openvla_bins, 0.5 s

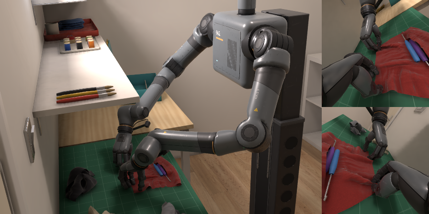R -143 245 1502, 5 96 28, -27 29 -92, 0, tips 17 43 121, 24 56 124, 6 55 123, -13 52 121. L -98 295 1369, 5 92 40, 71 25 -66, 30, tips 17 -19 123, 25 -65 124, 6 -67 124, -14 -64 121. Base. Camera 1581, -6 -92 -38

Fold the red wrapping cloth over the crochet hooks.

128 128 128 128 128 128 0 128 129 128 128 127 128 128 127 128 128 127 128 129 121 125 131 127 129 72 128 130 129 128 127 129 128 128 128 128 129 128 128 128 128
